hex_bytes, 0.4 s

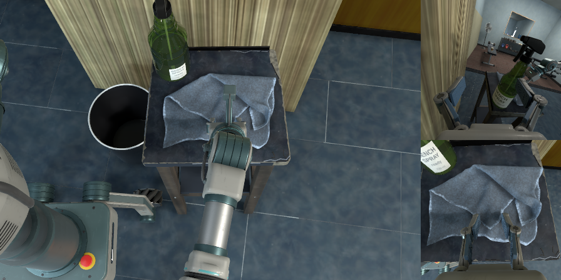R 25 929 358, -1 82 57, 100 0 1, 44. L -190 759 636, 98 7 -18, -15 -27 -95, 96. Camera 1717, -1 95 33, 100 1 0

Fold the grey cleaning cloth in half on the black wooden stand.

8038007FB80080080099C8007FF800800800800000
